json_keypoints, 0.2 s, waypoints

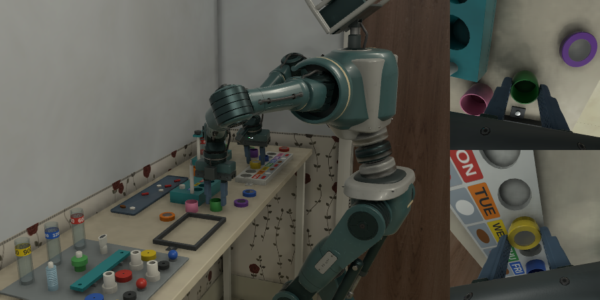R 394 -53 44, 5 -25 -97, 98 20 0, 43. L 308 329 29, 0 0 -100, -98 -19 0, 37. Base. Camera -495 1487 557, 53 -81 -26, -84 -55 -1
{"right": {"points": [387.9, -22.5, 160.2, 363.2, -59.1, 44.3, 424.7, -46.7, 44.2]}, "left": {"points": [307.8, 328.4, 149.1, 280.2, 323.2, 29.0, 336.1, 334.1, 29.2]}, "base": [0.0, 0.0, 0.000]}

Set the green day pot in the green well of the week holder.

{"right": {"points": [388.1, -22.4, 149.2, 368.0, -58.2, 33.3, 419.9, -47.7, 33.2]}, "left": {"points": [308.1, 328.5, 148.1, 281.7, 323.5, 28.1, 334.8, 333.8, 28.2]}}
